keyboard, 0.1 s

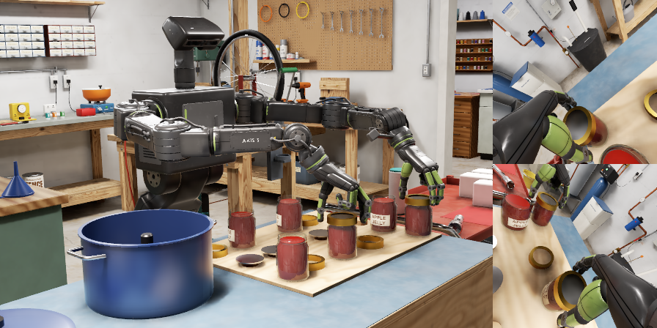R 218 395 1484, 0 100 0, 99 0 -11, 85, tips 15 -3 125, 24 96 126, 6 97 125, -10 40 66, -22 40 59. L 446 393 1656, 0 100 0, -65 0 76, 85, tips 15 3 125, 24 -97 125, 6 -97 125, -10 -41 65, -22 -39 60. Base. Camera 1383, 0 17 98, 100 3 0

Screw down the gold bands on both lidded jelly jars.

R> q3 x1 little 0 -1 0 L> q1
